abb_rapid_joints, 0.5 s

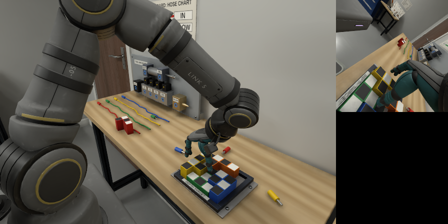R joints -18 24 -43 116 54 73 -143, 397 -18 59, 4 0 -100, 3 100 0, 71, tips 12 -3 105, 18 81 107, 3 82 106. Torso joints 505. Base. Camera 67 -313 407, 56 72 -42, 78 -62 -3
MoveAbsJ [-18.0,24.5,-42.6,116.1,54.3,72.6,-143.3], vmax, fine, tool0;
g_MoveTo 71.4;
Set_thumb [11.5,-2.7,105.0];
Set_index [17.6,81.0,106.6];
Set_middle [2.9,81.7,105.9];
Set_torso [505.1];
Set_base [0.0,0.0,0.0];

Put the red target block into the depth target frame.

MoveAbsJ [-34.6,10.5,-39.9,122.8,51.8,61.3,-122.9], vmax, fine, tool0;
g_MoveTo 70.5;
Set_thumb [11.7,-3.0,105.1];
Set_index [17.7,82.3,105.1];
Set_middle [3.0,81.2,105.3];
Set_base [0.1,0.0,0.0];
